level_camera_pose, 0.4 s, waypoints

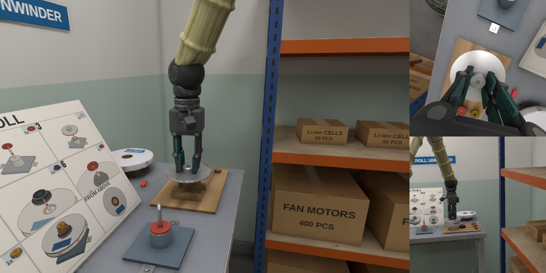R -45 249 597, 0 100 -1, -99 0 15, 28. Base. Camera 347, 0 28 96, 100 0 0
R489562399500600499401500515028 B500500500

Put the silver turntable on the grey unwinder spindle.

R488553382500600499406500534020
